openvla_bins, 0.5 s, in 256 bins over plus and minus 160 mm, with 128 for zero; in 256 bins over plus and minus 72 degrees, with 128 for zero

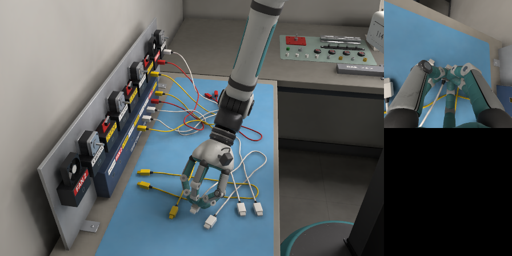R 12 172 848, -37 93 -4, -68 -24 70, 8, tips 0 -12 140, 6 -3 138, 7 8 141, -2 14 142, -12 -12 143. Camera 688, -1 -81 -59

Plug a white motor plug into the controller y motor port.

97 56 163 126 165 159 0 128 128 128 128 128 128 128 128 128 128 128 128 128 128 128
